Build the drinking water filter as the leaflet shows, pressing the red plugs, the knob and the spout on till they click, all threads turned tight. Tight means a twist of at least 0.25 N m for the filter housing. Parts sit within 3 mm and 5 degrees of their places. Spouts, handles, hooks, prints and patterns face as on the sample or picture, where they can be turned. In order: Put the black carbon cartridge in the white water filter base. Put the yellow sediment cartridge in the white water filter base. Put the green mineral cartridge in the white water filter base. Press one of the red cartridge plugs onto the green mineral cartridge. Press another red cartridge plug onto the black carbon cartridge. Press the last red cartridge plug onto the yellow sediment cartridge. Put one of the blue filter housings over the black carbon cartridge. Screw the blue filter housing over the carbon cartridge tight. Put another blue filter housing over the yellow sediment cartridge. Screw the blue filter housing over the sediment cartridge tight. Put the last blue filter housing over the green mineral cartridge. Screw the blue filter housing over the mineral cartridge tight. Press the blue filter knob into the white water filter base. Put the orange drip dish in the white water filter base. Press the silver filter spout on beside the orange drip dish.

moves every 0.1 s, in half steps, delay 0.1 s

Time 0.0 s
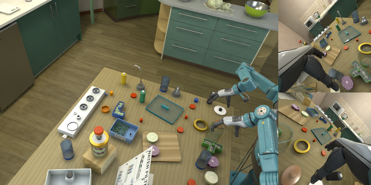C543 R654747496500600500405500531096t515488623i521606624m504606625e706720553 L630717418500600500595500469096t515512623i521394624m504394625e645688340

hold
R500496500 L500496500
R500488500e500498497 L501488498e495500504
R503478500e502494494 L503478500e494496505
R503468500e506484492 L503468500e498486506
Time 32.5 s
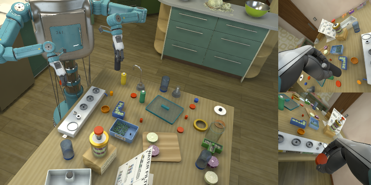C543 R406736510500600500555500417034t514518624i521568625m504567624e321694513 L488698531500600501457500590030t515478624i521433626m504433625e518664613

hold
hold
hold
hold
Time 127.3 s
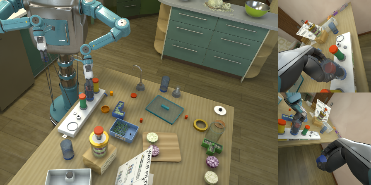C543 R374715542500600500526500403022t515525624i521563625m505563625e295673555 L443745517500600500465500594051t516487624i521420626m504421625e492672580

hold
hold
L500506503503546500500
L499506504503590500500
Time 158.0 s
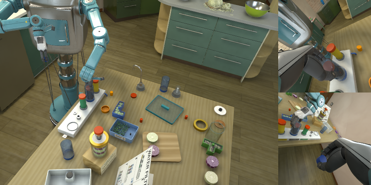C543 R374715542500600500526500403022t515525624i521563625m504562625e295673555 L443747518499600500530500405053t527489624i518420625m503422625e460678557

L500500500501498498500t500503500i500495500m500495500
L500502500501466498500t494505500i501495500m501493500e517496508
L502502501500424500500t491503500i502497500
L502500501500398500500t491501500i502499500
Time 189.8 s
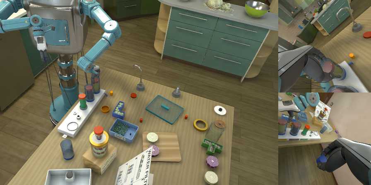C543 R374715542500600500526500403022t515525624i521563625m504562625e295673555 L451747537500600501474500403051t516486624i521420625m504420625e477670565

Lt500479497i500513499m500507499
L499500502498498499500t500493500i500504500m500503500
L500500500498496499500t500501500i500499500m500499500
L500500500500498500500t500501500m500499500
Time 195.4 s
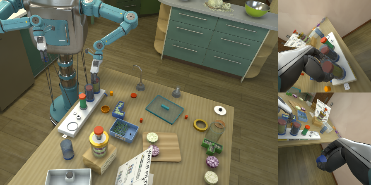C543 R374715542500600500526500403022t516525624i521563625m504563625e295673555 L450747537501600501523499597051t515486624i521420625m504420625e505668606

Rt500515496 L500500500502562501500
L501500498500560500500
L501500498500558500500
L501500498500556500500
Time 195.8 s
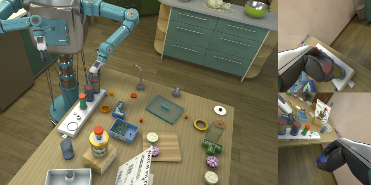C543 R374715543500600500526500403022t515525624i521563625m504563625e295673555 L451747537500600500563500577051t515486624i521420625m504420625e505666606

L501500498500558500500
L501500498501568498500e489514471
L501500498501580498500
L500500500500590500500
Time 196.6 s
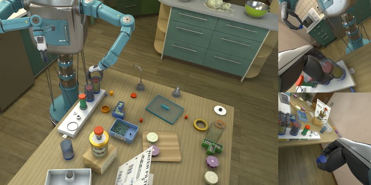C543 R374715542500600500526500403022t515525624i521563625m504563625e295673555 L451747537500600499596500471051t516486624i521420625m504420625e495672585

L498500499501606498500
L498500499501608498500
L498500499501608498500t499473494e441496442
L498500499500606497500e446484448
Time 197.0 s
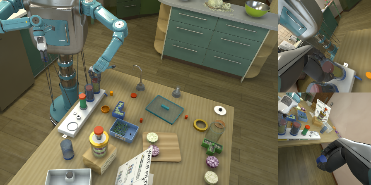C543 R374715542500600500526500403022t515525624i521563625m504563625e295673555 L451747537499600500549500413051t516487624i521421625m504420625e484673572

L498500499500606497500
Rt502515496 L498500499501592498500
L500500500501554498500t495473494
Lt486474495i502519497m502507499
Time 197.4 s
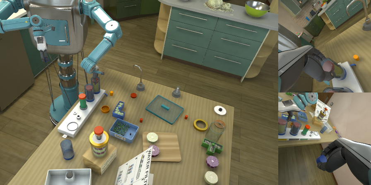C543 R374715542500600500526500403022t515525624i521563625m504563625e295673555 L450747537499600500484500401049t527485624i518420625m502422625e477671566

Lt482474495i503520497
Lt480474494
Lt489484498i501512499m502504499
L506500499500504497500t498497500i500502500m500501500
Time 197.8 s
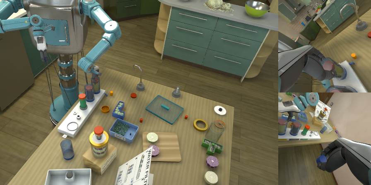C543 R374715542500600500526500403022t515525624i521563625m504563625e295673555 L450747537499600500483500401049t527485624i518419625m502423625e477671566

Lt500501500i500499500m500499500
L506500499500504497500t500501500i500499500m500499500
Lt499502500i500498500m500498500
Lt500503500i500498500m500498500
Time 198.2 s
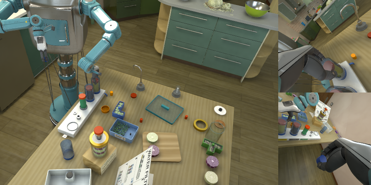C543 R374715543500600500526500403022t515525624i521563625m504563625e295673555 L451747537500600500483500401052t528487624i518418625m502421625e477671566

L502500501500486500500t496508500i501494500m501493500
L502500501500448500500t492506500i502495500m502492500e514500511
L502502501500414500500t491503500i503498500m502495500
L500500500500400500500t492500500i502501500
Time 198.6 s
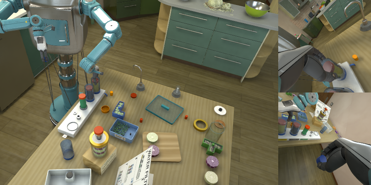C543 R374715542500600500526500403022t515525624i521563625m504563625e295673555 L451747537500600500499500400064t524493624i518412625m503415625e479671567

L499500502500400500500m501501500e545502540
L499500502500400500500t497500500i501501500
L499500502500400500500
L500500500500400500500
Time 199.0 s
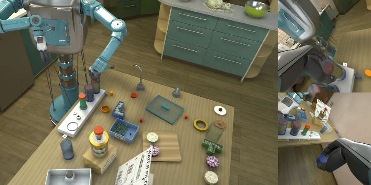C543 R374715542500600500526500403022t515525624i521563625m504563625e295673555 L451747537501600500566500425065t516493624i521413625m504414625e488672575

L500498500499400502500e554488574
L499500502499400502500
L499500502500400500500
L500500500500402500500
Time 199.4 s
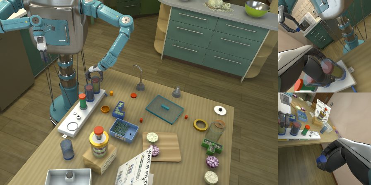C543 R374715542500600500526500403022t515525624i521563625m504563625e295673555 L451747537501600500599500490064t516493624i521413625m504414625e499670590

L500500500498408499500
L498500499499422502500
L497498500499436502500
L498500499500442500500
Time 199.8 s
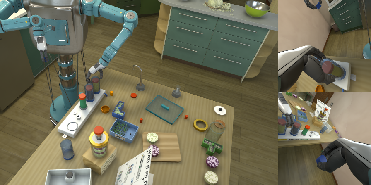C543 R374715543500600500526500403022t515525624i521563625m504563625e295673555 L451747537501600500582499558064t516493624i521413625m504414625e505668604

L498500499500442500500
L498500499500440500500
L501500498499440502500m499499500
L504500495499448502500e499514504
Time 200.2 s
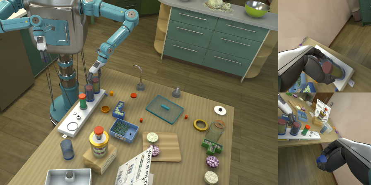C543 R374715543500600500526500403022t515525624i521563625m504563625e295673555 L450747538501600501551499586063t516493624i521413625m505416625e506668607

L505500494500470500500m498497500
Lm499497500
L498500499500498500500
Lm500497500
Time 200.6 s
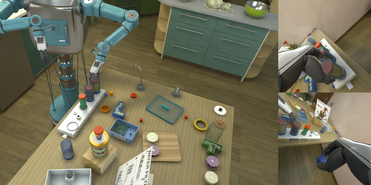C543 R374715542500600500526500403022t515525624i521563625m504563625e295673555 L451747537500600500535500594064t516493624i521413625m504415625e506670608

Lm500497500
L501490498t499504500i500496500m500492500
L501466498m500490500
L495446486m500493500
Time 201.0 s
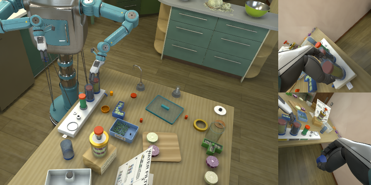C543 R374715542500600500526500403022t515525624i521563625m504563625e295673555 L451746537500600500534500594069t515495624i521411625m503410625e506669609

L486446456m501500500
L478458427m501503500
L473476408
L472490402
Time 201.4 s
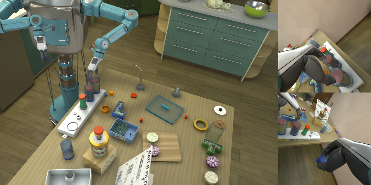C543 R374715543500600500526500403022t515525624i521563625m504563625e295673555 L447735526500600500534500594073t515497624i521410625m504408625e503668598

L470498401
L470502401
L472502400
L472504400
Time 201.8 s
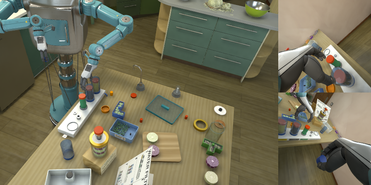C543 R374715543500600500526500403022t515525624i521563625m504563625e295673555 L441735505500600501534499594073t515497624i521410625m504409625e492671581

L472504402
L474504406
L477504416
L483504437
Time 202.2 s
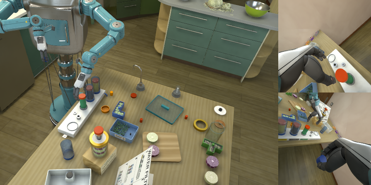C543 R374715542500600500526500403022t515525624i521563625m504563625e295673555 L436735486500600501534499594073t515497624i521410625m504409625e481673569

L492502468
L499500492
hold
hold
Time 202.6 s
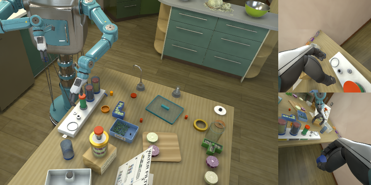C543 R374715543500600500526500403022t515525624i521563625m504563625e295673555 L434736478500600501534499594073t515497624i521410625m504409625e474674564

hold
hold
B505500500
B515499500
B528498500
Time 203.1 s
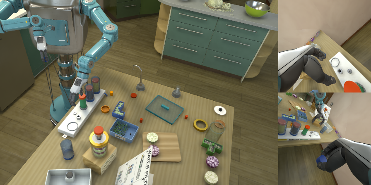C543 R374715542500600500526500403022t515525624i521563625m504563625e295673552 L434735477500600500534500594073t515497624i521410625m504409625e474674561

B540497500
B550496500
B556495501
B560495501
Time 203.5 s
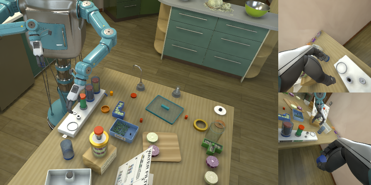C543 R372715522500600500526500403022t515525624i521563625m504563625e293673531 L432736458500600500534500594073t515497624i521410625m504409625e472674541

B562494500
B560495500
B555495500
B548496500
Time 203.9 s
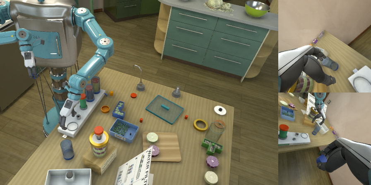C543 R370715494500600500526500404022t515525624i521563625m504563625e290673505 L429736430500600500534500594073t515497624i521410625m504409625e469674514

B540497500
B529498500
B516498500
hold
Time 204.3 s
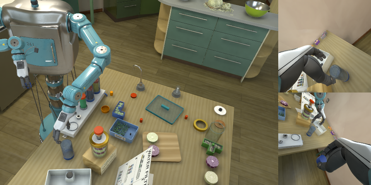C543 R368715479500600501526501404022t515525624i521563625m504563625e289673492 L428736415500600501534499594073t515497624i521410625m504409625e468674501

hold
hold
hold
hold
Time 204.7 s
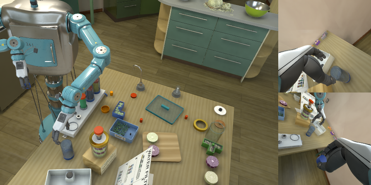C543 R368715479500600500526500404022t515525624i521563625m504563625e289673491 L428736415500600500534500594073t515497624i521410625m504409625e468674501

Rt503515496i499490497m500494497
hold
hold
hold
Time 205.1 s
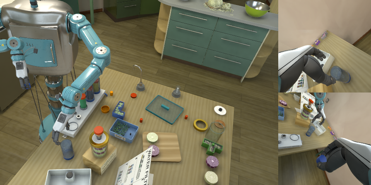C543 R368715479500600500526500404022t517525624i521563625m504562624e289673491 L428736415500600500534500594073t515497624i521410625m504409625e468674500

L503514500t500501500i500498500m500499500
L506528502t500507500i500493500m500493500
Rt500515496m500496499 L506536505500498500500i500493500
L505534504
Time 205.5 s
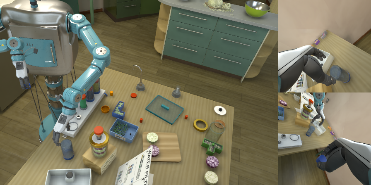C543 R368715479500600500526500404022t517525624i521563625m504562624e289673491 L428740415500600500534500594081t515501624i521405625m504405625e468676501

L504522501
hold
hold
hold
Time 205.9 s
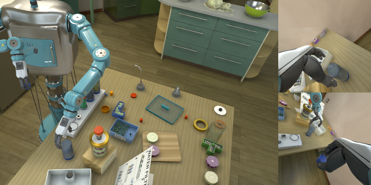C543 R368715479500600500526500404022t516525624i521563625m503562625e289673491 L429743415500600500533500594087t515504624i521402625m504402625e467678501

hold
hold
Rt500515496m501495498
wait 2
L500518500t500495500i500505500m500505500
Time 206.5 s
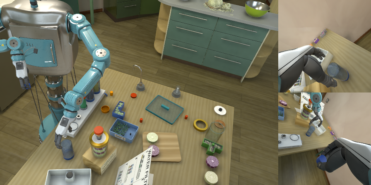C543 R368715479500600500526500404022t516525624i521563625m504562625e289673491 L429743415500600500533500594087t515504624i521402625m504402625e467678501

L500538500
L500548500t500495500i500505500m500505500
L501544498t500495500i500505500m500505500
L498534499497500500500t500495500i500505500m500505500
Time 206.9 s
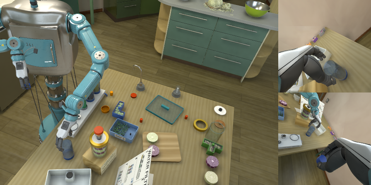C543 R368715479500600500526500404022t516525624i521563625m504562625e289673491 L429752415500600500533500594074t515498624i521409625m504408625e465682500

L500526500t500495500i500505500m500505500
L500516500t500495500i500505500m500505500
Lt500495500i500505500m500505500
Rt499515496i500490497 Lt500496500i500505500m500505500
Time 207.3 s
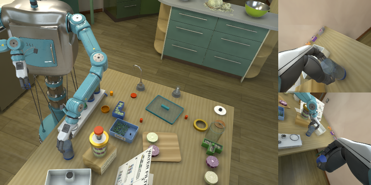C543 R368715479500600500526500404022t516525624i521563625m504562625e289673491 L429756415500600499533501594062t515492624i521415625m504415625e464684501

Lt500496500i500505500m500505500
Lt500496500i500505500m500505500
Lt500496500i500501500m500505500
Lt500501500i500499500m500505500
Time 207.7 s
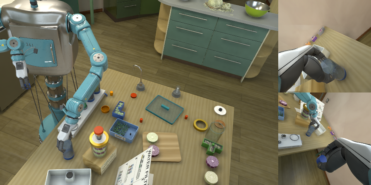C543 R368715479500600500526500404022t514525624i521563625m504563625e289673491 L429756415500600499533501594054t515489624i521419625m504420625e464684501

Lt501495500i500504500m500501500
Lt501484498i500511499m500504499
Lt502473496i499516498m500507498
Lt502473495i499517497m500508498
Lt502472495i499519497m500510498
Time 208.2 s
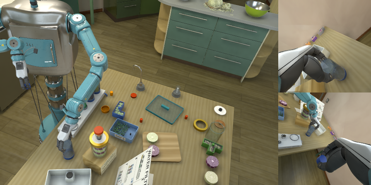C543 R368715479500600500526500404022t514525624i521563625m504563625e289673491 L429756415500600499533501594051t515487624i521420625m504421625e464684501

Rt502515496
hold
L500494500
L500468500
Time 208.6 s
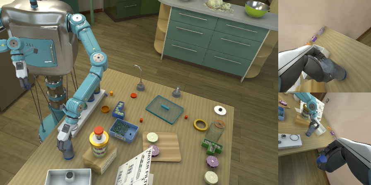C543 R368715479500600500526500404022t514525624i521563625m504563625e289673491 L429756415500600499533501594051t515487624i521421625m504421625e464684501

L502436504e523462503
L509410517e541448512
L517402533e554446525
L530412556
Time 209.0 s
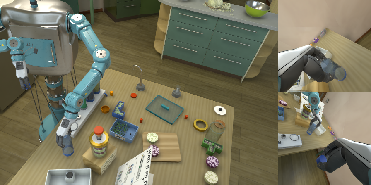C543 R368715479500600500526500404022t515525624i521563625m504563625e289673491 L430741417500600499533501594051t515487624i521421626m504421625e472675504

L538428572
L540450576
L534470567
L521488539
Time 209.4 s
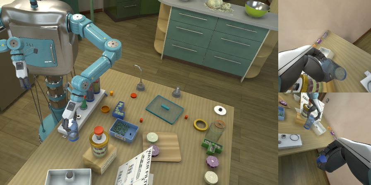C543 R368715479500600500526500404022t515525624i521563625m504563625e289673491 L437729430500600498533501594051t515487624i521421626m504422625e484670514

L507496513t501472495
hold
hold
B500500501
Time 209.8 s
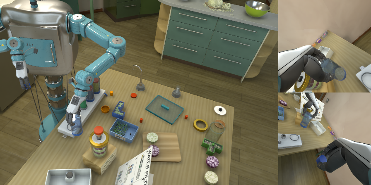C543 R368715479500600500526500404022t515525624i521563625m504563625e289673491 L439727435500600499533501594051t514487624i521421626m504421625e487669518

B500500508
B500500522
B499501538
B499501551
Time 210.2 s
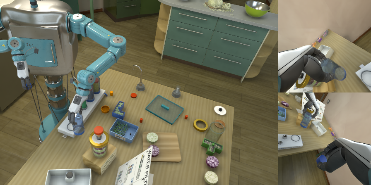C543 R372715479500600500531500405022t515525624i521563625m504563625e294673486 L445727438500600499529501596051t514487624i521421626m504421625e491669526

Rt503515496 B499501560
B499501566
B500502569
B500501567
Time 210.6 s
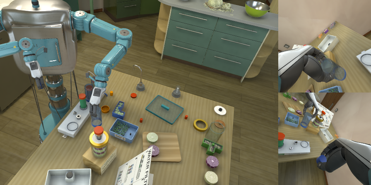C543 R391715482500600500548500412022t516525624i521563625m504562625e314673474 L470727456500600499510501599051t514487624i521421626m504421625e498669552

B499501560
B499501550
B500501538
B500500524
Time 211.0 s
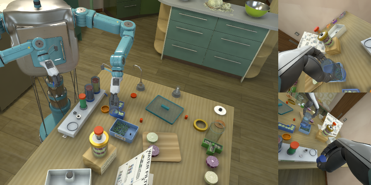C543 R407715488500600500563500422022t516525624i521563625m504562625e331673467 L490727477500600499493501600051t514487624i521421626m504421625e500669574

hold
hold
hold
L500500500
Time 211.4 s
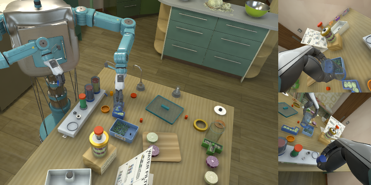C543 R409715489500600500565500424022t516525624i521563625m504562625e332673467 L492727480500600499490501599051t514487624i521421626m504421625e500669576

hold
hold
Rt500515496
hold
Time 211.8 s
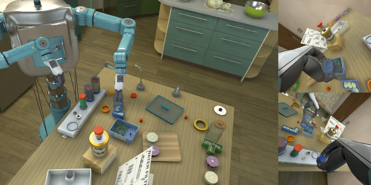C543 R409715489500600500565500424022t516525624i521563625m504562625e332673467 L492727480500600499490501599051t514487624i521421626m504421625e500669576

hold
R477500490 L474490508500494500500
R453500479 L444482517500488500500
R431500469 L420474524500486500500
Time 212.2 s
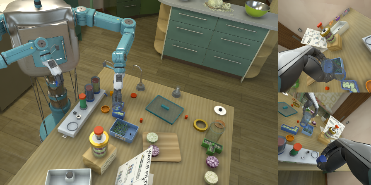C543 R404715487500600500565500424022t515525624i521563625m504562625e326673466 L487725482500600499486501599051t514487624i521421626m504421625e500668576

R421500464 L411472527500484500500
R429500468 L410470529500482500500
R443500476t501517495i499488496m500494497e431490504 L407470529502480501500
R469500488t501515496i499490497m500494498 L407472529502480501500
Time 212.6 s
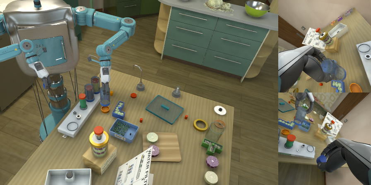C543 R391715481500600500565500424022t515525624i521563625m504562625e312674465 L470720487501600499475501597051t514487624i521421626m504421625e500668576

Rm500495498 L407474529502480501500
R501500498 L408476527502478501500e482490438
R501500498 L411478527502478501500e472486425
L420484524500480500500
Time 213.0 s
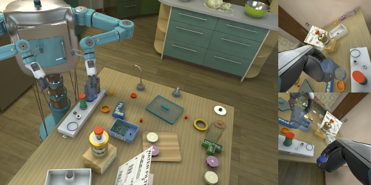C543 R389715480500600500565500424022t515525624i521563625m504562625e307672466 L448714493500600499458501591051t514487624i521421626m504421625e496666561

L434494520500484500500
L451508515502488501500
L466520511502490501500
L481516505
